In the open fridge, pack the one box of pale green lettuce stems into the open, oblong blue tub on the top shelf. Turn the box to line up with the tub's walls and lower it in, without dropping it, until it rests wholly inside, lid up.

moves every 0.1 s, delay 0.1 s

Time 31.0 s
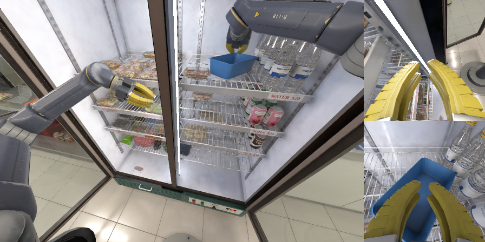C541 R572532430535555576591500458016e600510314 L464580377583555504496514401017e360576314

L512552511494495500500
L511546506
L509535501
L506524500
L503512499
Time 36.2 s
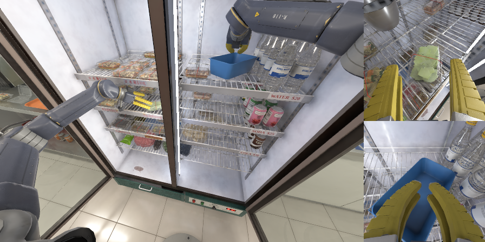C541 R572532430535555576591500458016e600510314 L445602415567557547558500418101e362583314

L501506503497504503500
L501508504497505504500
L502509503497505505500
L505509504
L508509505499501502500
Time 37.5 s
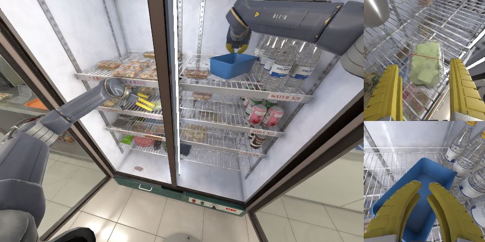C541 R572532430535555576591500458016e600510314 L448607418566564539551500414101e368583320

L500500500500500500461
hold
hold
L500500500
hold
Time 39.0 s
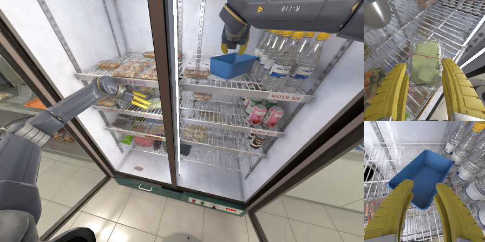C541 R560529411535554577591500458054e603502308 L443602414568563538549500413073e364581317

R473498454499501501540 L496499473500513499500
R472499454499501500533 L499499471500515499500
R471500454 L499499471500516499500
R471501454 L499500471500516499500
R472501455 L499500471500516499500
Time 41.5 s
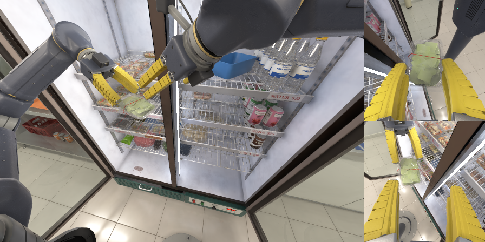C541 R488534327449565556573498568101e603501308 L454551343569564466455500411073e357560314

R478500497498484500500 L513477494
R485499498499489501500 L509483496500501500500
R492500499499494501500 L505491498
hold
R499500500
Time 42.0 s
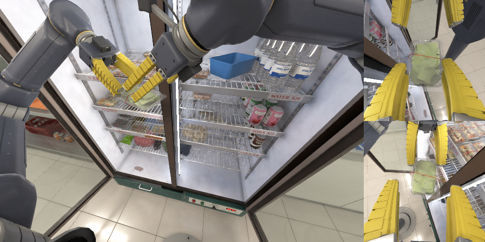C541 R479535326438566542557500582101e600509314 L460542340568565465454500411073e363555321

hold
R500501501
R496506503501500501500
R491512506
R489515508501500502500
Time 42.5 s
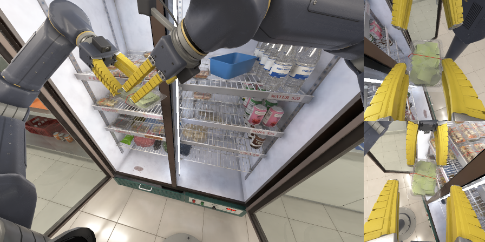C541 R478536327438565543557500582101e600510314 L460542340568565465454500411073e363555321

R489515508501499502500
R491512507
R492509506
R495505503
hold
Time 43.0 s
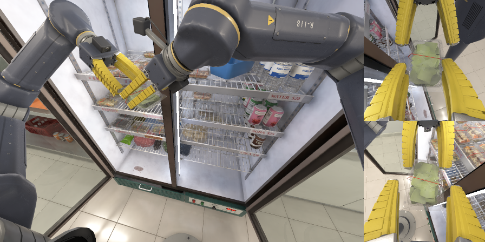C541 R473543330436564543556500583101e596515318 L460542340568565465454500411073e363555321

hold
R500500500
R500500500501500500460
hold
hold
hold
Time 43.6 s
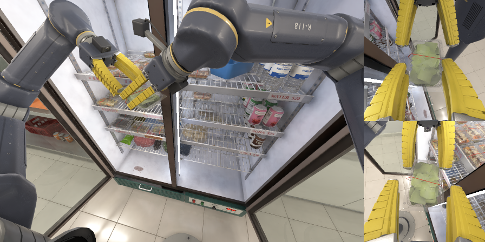C541 R473543331436564543556500583099e595515319 L460542340568565465454500411073e363555321

hold
hold
hold
hold
hold
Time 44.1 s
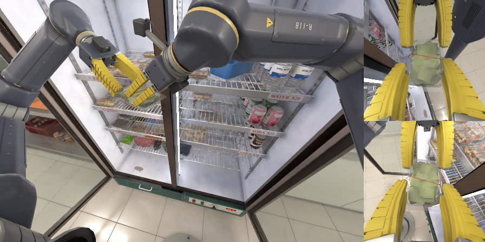C541 R473543331436564544556500583073e596515319 L459542340567565464453500412073e363555321

hold
L500500500500500500500
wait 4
R499500500
hold
hold
L500500500500500500526
hold
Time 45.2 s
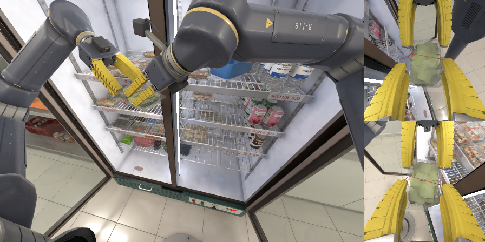C541 R473543331436564544556500583073e595515319 L459542340567565464453500412073e363555320

hold
hold
hold
hold
hold
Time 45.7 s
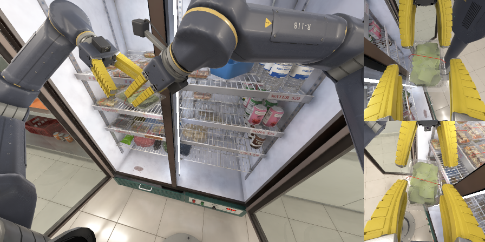C541 R473543331436564543556500583073e595515319 L459542340567565464453500412100e363555320

hold
L499499501
L494494504500499499500
L487489508
L479488512
L474490517
L471495520
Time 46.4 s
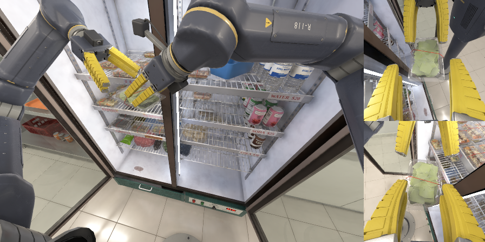C541 R473543331436564543556500583073e595515319 L453538344568564465454500411100e362553319

L470498520
L476500516
L483500511
L492500506500500501500
hold
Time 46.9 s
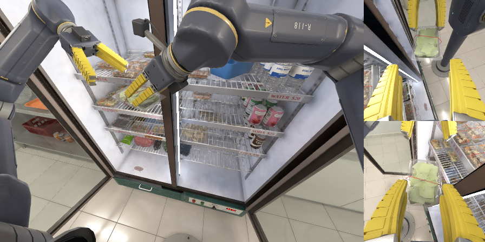C541 R473543331436564543556500583073e595515319 L440537353568564465454500411100e360550317

hold
hold
R508496493500503500500
R517492486500507500500
R528486479501512501500 L500500499
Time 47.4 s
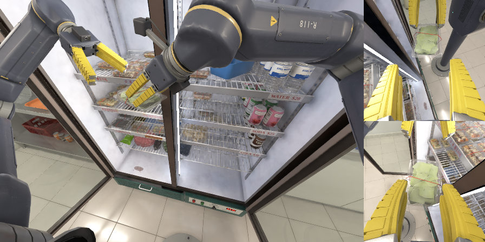C541 R475542329438564545558500581073e596514318 L440537353568564465454500411100e360550316

R534484476501516500500
R538483480502520500500
R538484487502523500500
R536485495502525500500
R534487501502526499500
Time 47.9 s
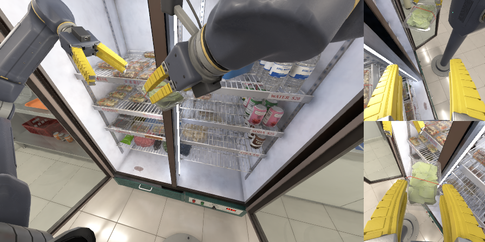C541 R494534320456562565582498557073e602498306 L440537353568564465454500411100e360550317

R532488506502526499500
R532490510502526500500
R531491513502526500500
R530491516502526500500
R529492520502526499500
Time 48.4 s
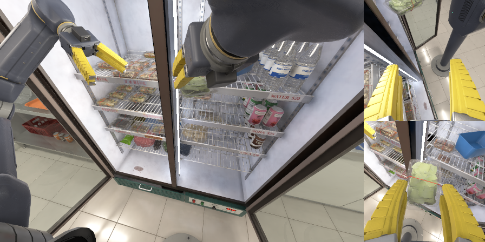C541 R511528324491559580599497514072e600482294 L440537353568564465454500411100e360550317

R529493523502525499500
R528494526503525500500
R528494529503526500500
R528494533503526500500
R529495536502525499500
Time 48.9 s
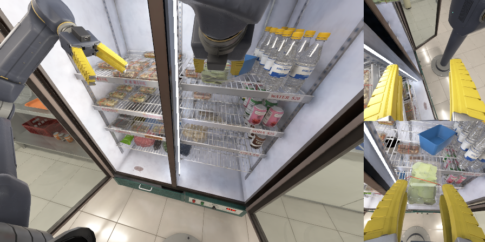C541 R526525337528557577595498468072e594473288 L440537353568564465454500411100e360550317

R530496539502525499500
R529496543503525499500
R528497546503523500500
R527498548503520500500
R526499549502516499500
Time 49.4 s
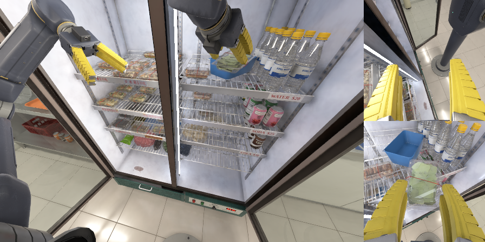C541 R541523359559555560572499430072e585472290 L440537353568564465454500411100e360550317

R524499549502512499500
R522500550501507499500
R522501551501503499500
R520502552501501499500
R519503552
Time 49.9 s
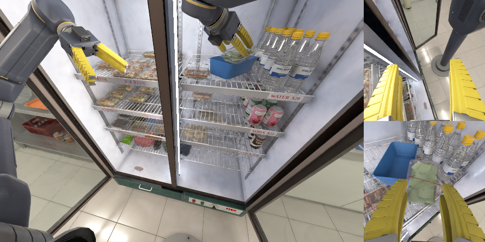C541 R553523385568554550559500419072e579479300 L440537353568564465454500411100e360550317

R519503552
R518504553
R516505553
R515506553
R514505550
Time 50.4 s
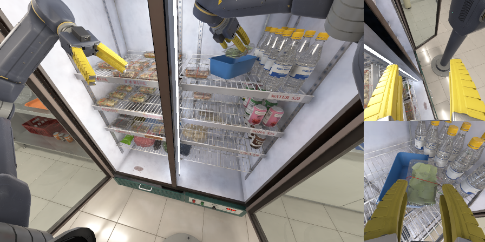C541 R563525412568554549559500419072e574493312 L440537353568564465454500411100e360550317

R512505546
R508505537
R505504526
R503501514
hold
